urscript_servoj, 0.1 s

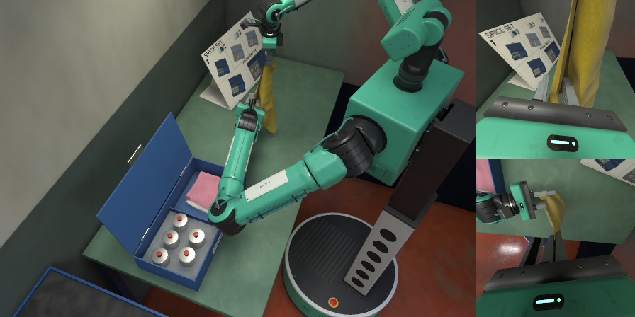R joints 132 9 -120 93 -46 73 29, 532 18 1268, -3 -3 -100, 59 -81 0, 2. L joints 43 48 -64 116 -134 20 -2, 578 53 1068, 53 -80 -28, -85 -47 -25, 26. Torso joints 762. Base. Camera -140 946 2135, 42 -46 -78, -75 -66 -1
servoj([2.3109, 0.1531, -2.1000, 1.6238, -0.7993, 1.2800, 0.5024]) # right
rq_move(251) # right
servoj([0.7504, 0.8311, -1.1215, 2.0330, -2.3435, 0.3415, -0.0423]) # left
rq_move(194) # left
set_torso([0.762])
set_base([0.000, 0.000, 0.0000])

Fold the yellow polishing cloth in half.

rq_move(255) # right
servoj([0.7465, 0.8471, -1.1164, 2.0457, -2.3430, 0.3360, -0.0448]) # left
rq_move(208) # left
set_base([0.000, 0.000, 0.0002])
